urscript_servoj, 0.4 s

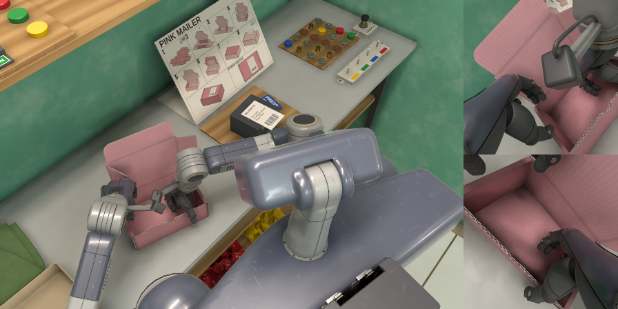R joints 17 69 -87 91 54 -85 66, 447 8 31, -33 -2 -94, 93 13 -33, 70, tips 15 5 124, 24 89 125, 6 89 125, -10 40 66, -22 39 60. L joints 56 56 -76 115 47 -70 20, 489 131 127, 16 -8 -98, -87 46 -18, 46, tips 15 -17 125, 24 -76 126, 6 -79 126, -10 -40 66, -21 -40 59. Torso joints 549. Base. Camera -184 289 1117, 52 -36 -78, -58 -81 -1
servoj([0.2910, 1.2080, -1.5234, 1.5845, 0.9382, -1.4770, 1.1574]) # right
rq_move(70) # right
set_thumb([0.015, 0.005, 0.124]) # right
set_index([0.024, 0.089, 0.125]) # right
set_middle([0.006, 0.089, 0.125]) # right
set_ring([-0.010, 0.040, 0.066]) # right
set_little([-0.022, 0.039, 0.060]) # right
servoj([0.9857, 0.9814, -1.3316, 2.0123, 0.8154, -1.2218, 0.3476]) # left
rq_move(134) # left
set_thumb([0.015, -0.017, 0.125]) # left
set_index([0.024, -0.076, 0.126]) # left
set_middle([0.006, -0.079, 0.126]) # left
set_ring([-0.010, -0.040, 0.066]) # left
set_little([-0.021, -0.040, 0.059]) # left
set_torso([0.549])
set_base([0.000, 0.000, 0.0000])

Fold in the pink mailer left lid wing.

servoj([0.2788, 1.1839, -1.5381, 1.5330, 0.9913, -1.4898, 1.1208]) # right
rq_move(112) # right
set_thumb([0.014, 0.008, 0.124]) # right
set_index([0.023, 0.081, 0.126]) # right
set_middle([0.006, 0.091, 0.127]) # right
set_little([-0.021, 0.039, 0.059]) # right
servoj([0.9620, 1.0141, -1.3101, 2.0751, 0.8066, -1.3634, 0.4641]) # left
rq_move(135) # left
set_middle([0.006, -0.078, 0.126]) # left
set_ring([-0.010, -0.040, 0.067]) # left
set_little([-0.022, -0.040, 0.059]) # left
set_torso([0.547])
set_base([0.000, 0.000, 0.0001])
